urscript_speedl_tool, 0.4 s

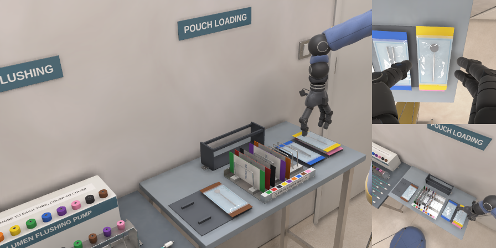R 509 778 1487, 1 100 -1, 84 0 54, 93, tips 0 -59 177, 15 57 178, -15 57 178. Base. Camera 859, -3 44 90, 100 6 0

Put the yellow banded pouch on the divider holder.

speedl(in_tool([0.000, -0.001, 0.012, 0.00, 0.00, -0.12]), a=5)
rq_move(98)
set_thumb([0.000, 0.000, 0.000])
set_index([0.000, 0.000, 0.000])
set_middle([0.000, 0.000, 0.000])
set_base([0.000, 0.000, 0.000])
